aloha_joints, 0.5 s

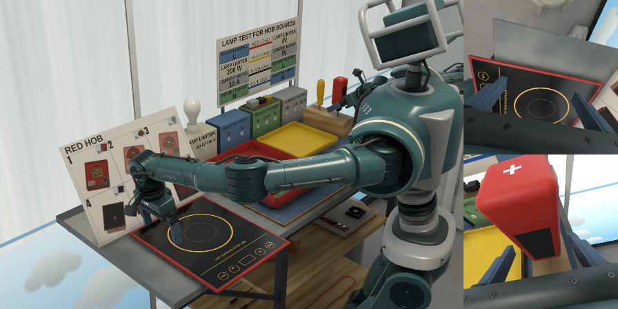R joints 102 118 -120 103 -121 20 24, 361 -645 129, 76 -28 -59, -34 -94 1, 90. L joints 92 45 -106 62 109 -79 -97, 558 339 122, -6 -17 -98, 94 -35 0, 110. Torso joints 457. Base. Camera -119 1390 986, 37 -81 -46, -91 -41 0
[1.613, 0.792, -1.854, 1.088, 1.901, -1.375, -1.686, 1.00, 1.788, 2.053, -2.102, 1.801, -2.116, 0.352, 0.422, 0.82, 0.457, 0.000, 0.000, 0.000]

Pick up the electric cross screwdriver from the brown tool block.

[1.613, 0.792, -1.854, 1.088, 1.901, -1.375, -1.685, 1.00, 1.598, 2.014, -1.730, 1.794, -1.759, 0.716, 0.203, 0.82, 0.457, 0.000, 0.000, 0.000]
